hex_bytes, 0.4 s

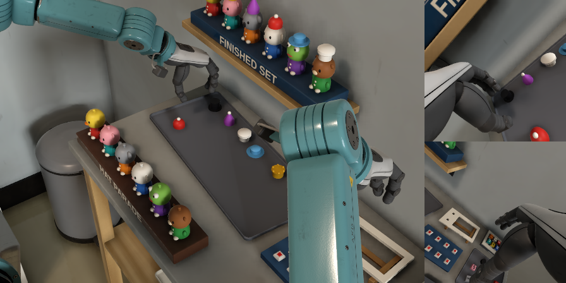R 187 582 518, 0 100 0, 82 0 57, 96, tips 15 -12 123, 21 106 124, 4 106 125. L -37 764 1032, 7 100 4, -85 9 -51, 51, tips 15 -14 124, 23 -80 126, 7 -80 125. Base. Camera 832, 0 66 75, 100 0 0

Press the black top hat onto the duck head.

80080080080080080000080080080080080080080080080081F6269048197F175E77D800800800800800800800800800800800800
